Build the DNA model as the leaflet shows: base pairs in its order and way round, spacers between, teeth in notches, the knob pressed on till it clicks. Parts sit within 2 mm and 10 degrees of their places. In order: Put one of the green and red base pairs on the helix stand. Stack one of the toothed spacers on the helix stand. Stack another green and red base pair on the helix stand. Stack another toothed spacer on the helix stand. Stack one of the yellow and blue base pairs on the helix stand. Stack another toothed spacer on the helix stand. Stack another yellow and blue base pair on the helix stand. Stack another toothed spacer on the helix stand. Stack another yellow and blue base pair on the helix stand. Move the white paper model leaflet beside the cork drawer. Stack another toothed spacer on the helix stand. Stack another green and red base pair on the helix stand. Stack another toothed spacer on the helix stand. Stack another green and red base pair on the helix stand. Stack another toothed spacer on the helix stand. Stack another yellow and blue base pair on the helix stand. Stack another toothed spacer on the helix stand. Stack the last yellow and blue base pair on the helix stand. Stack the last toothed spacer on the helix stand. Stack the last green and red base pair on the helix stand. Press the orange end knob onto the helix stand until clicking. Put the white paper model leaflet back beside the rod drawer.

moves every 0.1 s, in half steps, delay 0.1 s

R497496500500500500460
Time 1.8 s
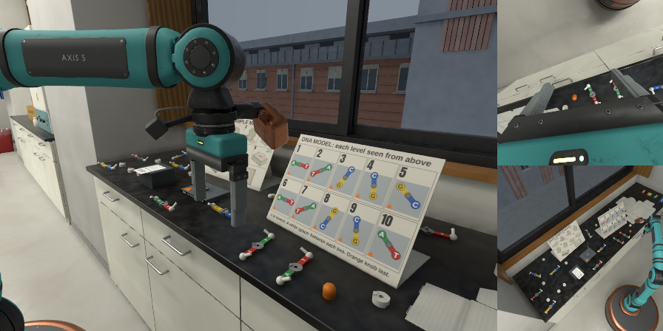C517 R484550357500600500439500580110

R497488500500500500460
R497474500500500500460
R502454517500500500474
R513438540498500499500
R527430576497496498500
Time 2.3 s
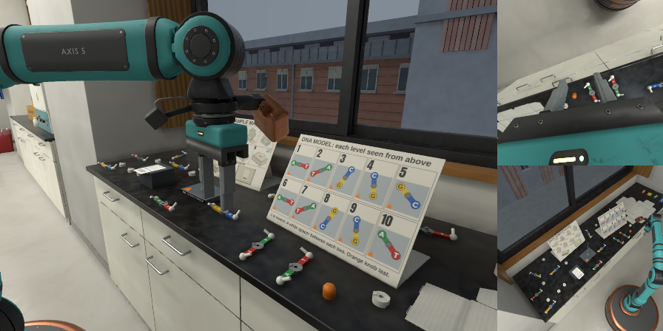C517 R485545358500600500439500580050

R539432607494494495500
R546440631492490491500
R550448641490490490500
R551454644489488488500
R552458643489488488500
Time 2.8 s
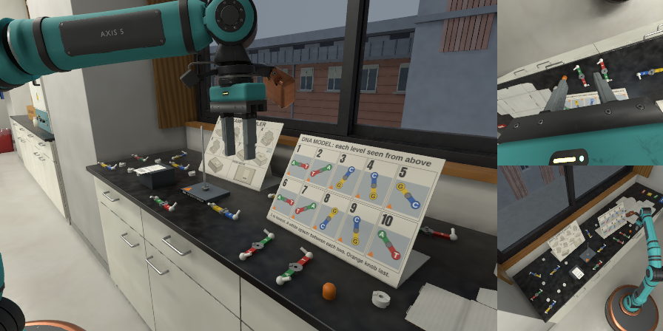C517 R494532383505600494435508576050

R551462645489488488500
R551464646489488488500
R553466648490486488500
R555468648488486486500
R553470647489486486500
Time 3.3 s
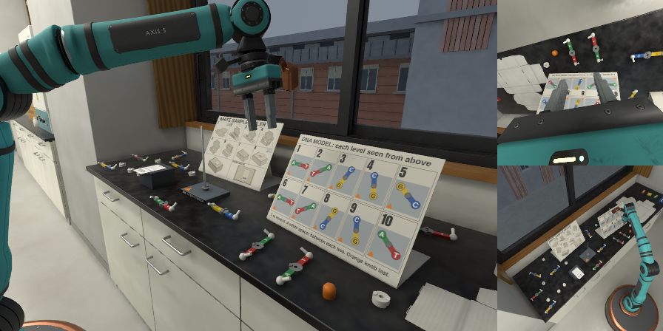C517 R508524418515598485429521567050

R554472647489488486500
R553472647491488487500
R551472644492490488500
R546474629494492492500
R539478608495494494500
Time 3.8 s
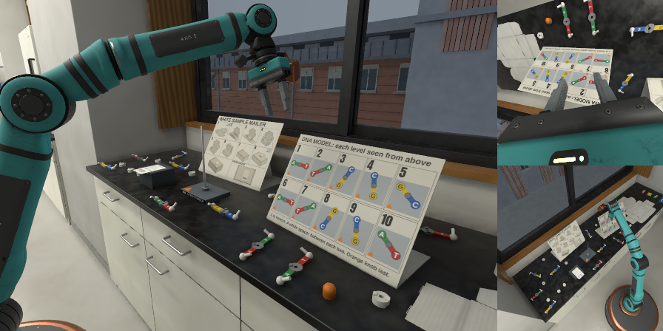C517 R519518447525595480426532560050

R528484580
R519488554
R508492529
hold
hold
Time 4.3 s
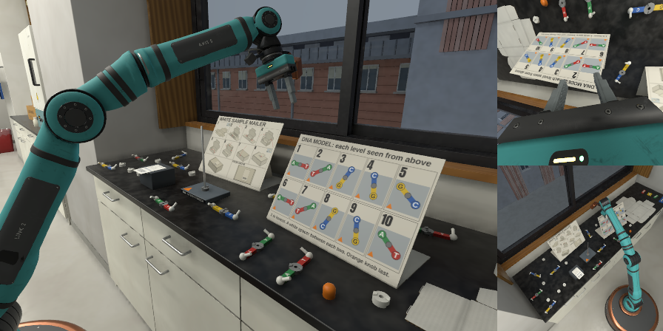C517 R524516461527594479426534558050

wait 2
R498498501
hold
E507509
E526532
E553566
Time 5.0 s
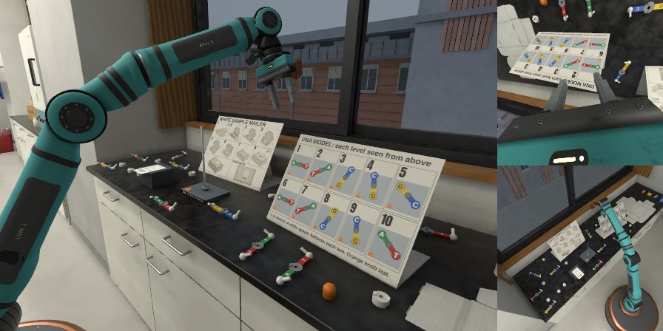C517 R524516462527594479426534557050

E581601
E604630
E617646
E619648
E609634
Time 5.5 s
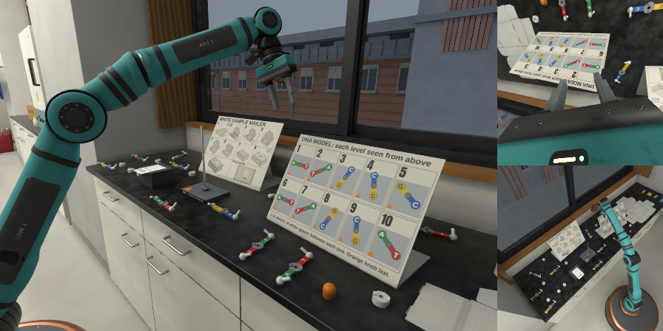C517 R524516462527594479426534557050

E587608
E557571
hold
hold
hold
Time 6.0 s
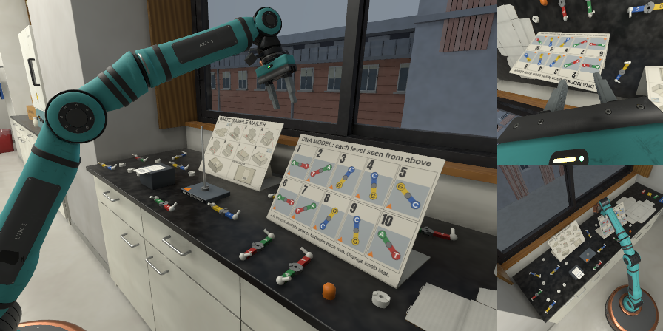C517 R524516462527594479426534557050

hold
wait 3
R496496498
R495496496 B501500500
R494496495 B503500500
R491498495 B505501500
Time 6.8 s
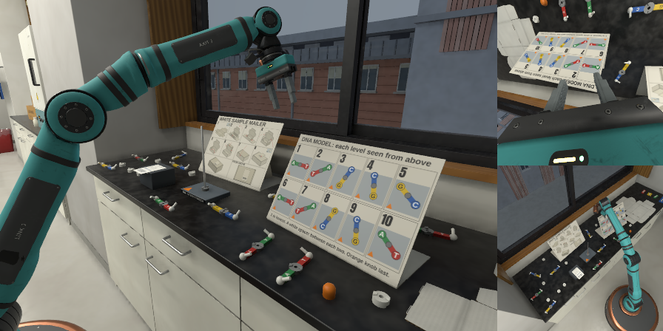C517 R524516461527594479426534558050

R489498493 B506501500
R485498491 B507501500
R485496487 B508501500
R483496485 B509501500
R481496485 B510501500
